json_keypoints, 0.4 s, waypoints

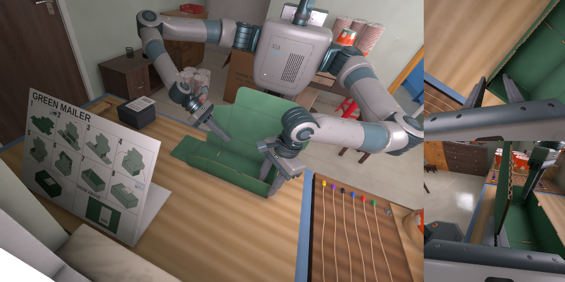R 516 -97 74, 0 87 -50, 100 0 0, 3. L 658 101 61, 0 0 -100, -68 -74 0, 47. Base. Camera 1110 28 585, -71 -22 -67, -40 91 13
{"right": {"points": [516.1, -200.4, 133.8, 504.7, -96.5, 73.7, 527.4, -96.6, 73.6]}, "left": {"points": [657.2, 100.6, 181.0, 634.9, 75.8, 61.0, 680.3, 125.4, 61.1]}, "base": [0.0, 0.0, 0.000]}

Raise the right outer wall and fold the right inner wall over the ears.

{"right": {"points": [517.3, -199.6, 131.6, 507.0, -95.6, 71.8, 527.6, -95.7, 71.7]}, "left": {"points": [643.1, 114.3, 171.6, 625.4, 77.6, 51.6, 661.1, 151.1, 51.7]}, "base": [0.1, -0.1, 0.000]}
